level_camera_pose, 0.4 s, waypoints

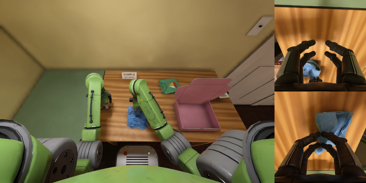R 6 663 291, 0 100 1, 0 1 -100, 0, tips 18 -6 147, 18 9 147, -18 7 146, -18 -8 147. L -205 645 307, 0 100 1, 0 -1 100, 25, tips 18 21 146, 18 -21 147, -18 -21 146, -18 21 147. Base. Head 0 57. Camera 751, 0 84 54, 100 0 0
R502666323500600501500501400000t500500500i500500500m500500500r500500500 L449661327500600501500499600025t500500500i500500500m500500500r500500500 B500500500 E500500

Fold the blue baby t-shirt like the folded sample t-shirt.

R501658322500600500500500400000t500530479i500459471m500462473r500541470 L449661327500600501500499600026t500501501m500500501
